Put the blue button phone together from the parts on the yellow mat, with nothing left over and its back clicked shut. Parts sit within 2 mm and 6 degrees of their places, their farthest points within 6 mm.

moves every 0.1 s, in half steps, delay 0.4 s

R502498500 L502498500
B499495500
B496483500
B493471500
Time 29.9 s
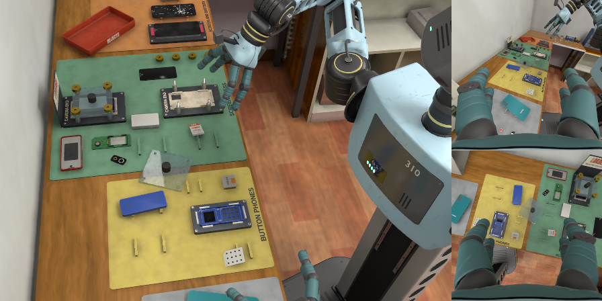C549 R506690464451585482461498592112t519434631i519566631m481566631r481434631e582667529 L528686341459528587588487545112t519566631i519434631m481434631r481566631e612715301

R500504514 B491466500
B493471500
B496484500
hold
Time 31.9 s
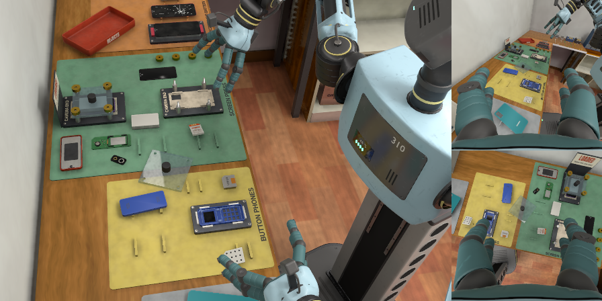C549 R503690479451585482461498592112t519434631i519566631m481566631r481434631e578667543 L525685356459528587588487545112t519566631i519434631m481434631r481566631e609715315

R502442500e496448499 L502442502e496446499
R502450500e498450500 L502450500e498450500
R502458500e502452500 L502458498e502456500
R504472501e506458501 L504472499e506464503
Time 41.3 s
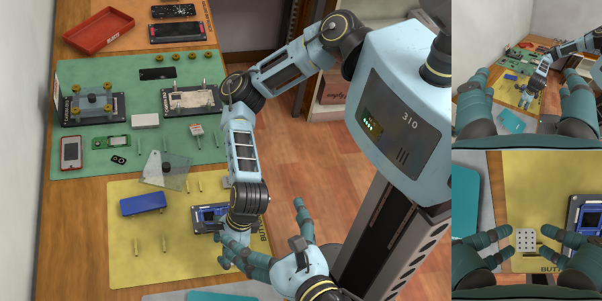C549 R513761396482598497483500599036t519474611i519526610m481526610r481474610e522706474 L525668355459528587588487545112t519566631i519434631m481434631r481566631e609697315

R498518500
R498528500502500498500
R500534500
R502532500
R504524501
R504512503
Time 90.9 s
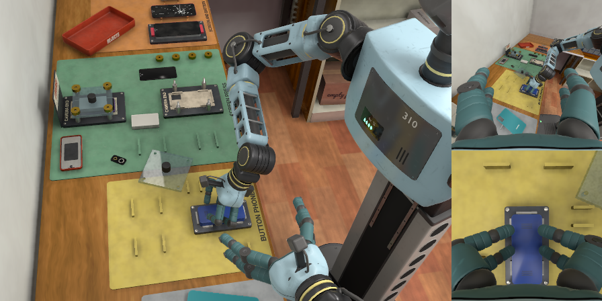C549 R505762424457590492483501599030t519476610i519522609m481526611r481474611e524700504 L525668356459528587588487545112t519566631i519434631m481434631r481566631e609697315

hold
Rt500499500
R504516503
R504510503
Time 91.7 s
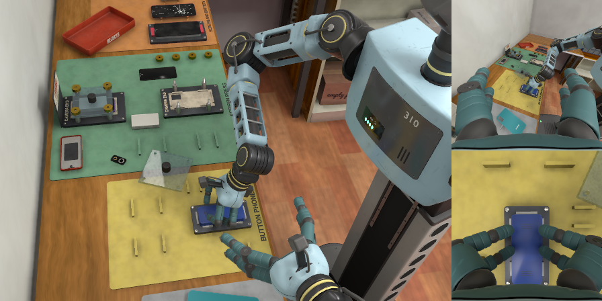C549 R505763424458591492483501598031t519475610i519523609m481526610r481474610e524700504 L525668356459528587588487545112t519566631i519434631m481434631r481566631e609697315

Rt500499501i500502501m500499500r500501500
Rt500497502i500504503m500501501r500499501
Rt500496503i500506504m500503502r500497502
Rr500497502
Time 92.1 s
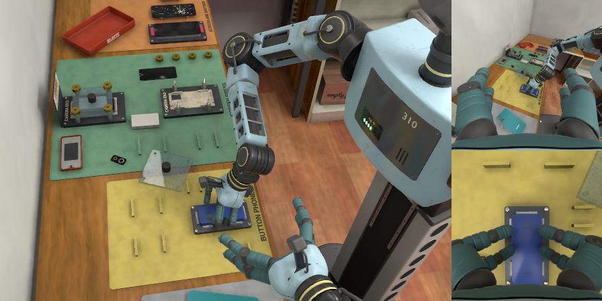C549 R505763424458590492483501599032t519475610i519523609m481526611r481474611e524700504 L525668355459528587588487545112t519566631i519434631m481434631r481566631e609697315

R500500502m500503502r500497502
hold
hold
Rm500501501
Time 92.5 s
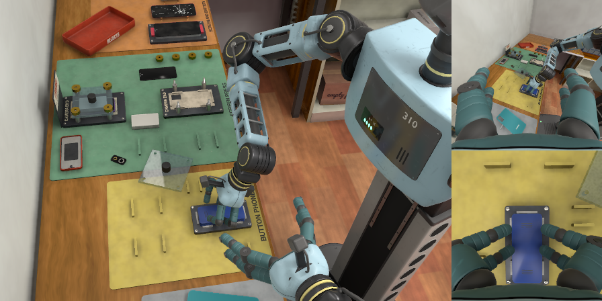C549 R505762424458590492483501599039t519472612i519527612m481527612r481473612e524700504 L525668355459528587588487545112t519566631i519434631m481434631r481566631e609697315

Rm500501501
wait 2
R502490500
R502478500t500492506i500509507m500509507r500490508
R504460503t500486516i500514516m500513515r500485516
R507442505r500488515
R515424510r500494509
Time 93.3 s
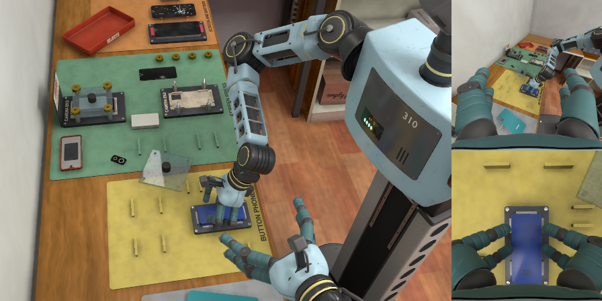C549 R505762424458590492483501599042t519471613i519529613m481530614r481471613e524700504 L525668356459528587588487545112t519566631i519434631m481434631r481566631e609697315

R521412518
R529412521
R529420523
R525438518
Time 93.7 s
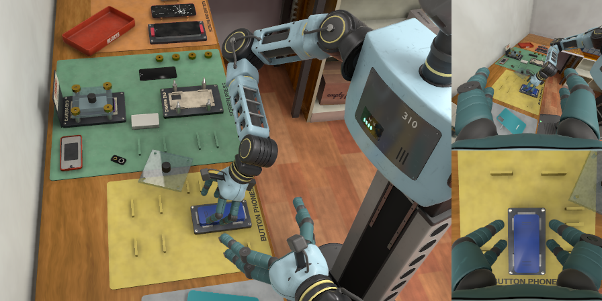C549 R506754425457590491483501599068t519458628i519542627m481542627r481457628e524698505 L525668355459528587588487545112t519566631i519434631m481434631r481566631e609697315

R518456513
R511476508
hold
hold
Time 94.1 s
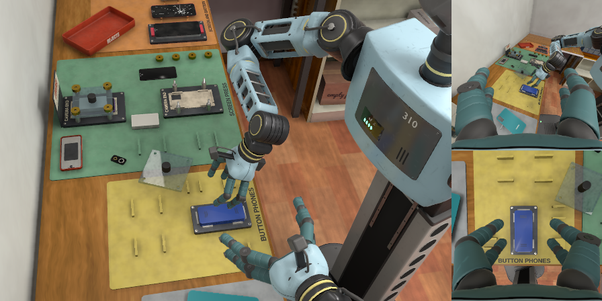C549 R510739428457590491483502598070t519457629i519543629m481543629r481457629e522693508 L525668356459528587588487545112t519566631i519434631m481434631r481566631e609697315

R502498502
hold
hold
hold
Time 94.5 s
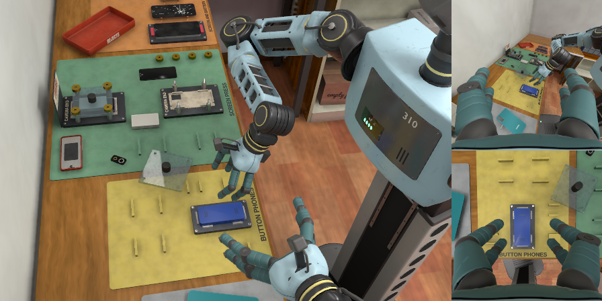C549 R512735429458590492483501599070t519457629i519543629m481543629r481457630e522691509 L525668356459528587588487545112t519566631i519434631m481434631r481566631e609697315

hold
hold
hold
hold
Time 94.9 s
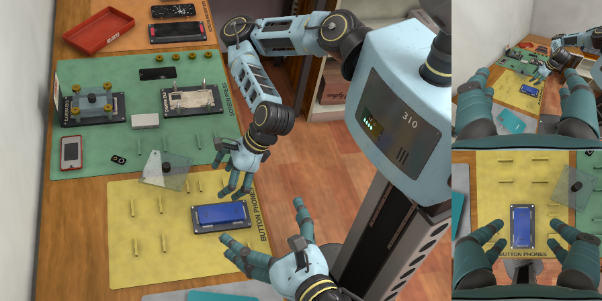C549 R512735429458590492483501599070t519457629i519543629m481543629r481457630e522691509 L525668356459528587588487545112t519566631i519434631m481434631r481566631e609697315

hold
hold
hold
hold
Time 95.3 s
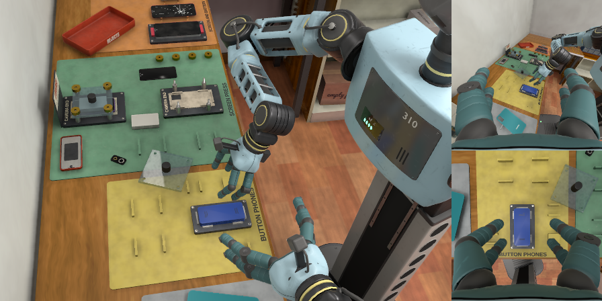C549 R512735429458590492483501599070t519457629i519543629m481543629r481457630e522691509 L525668356459528587588487545112t519566631i519434631m481434631r481566631e609697315

done
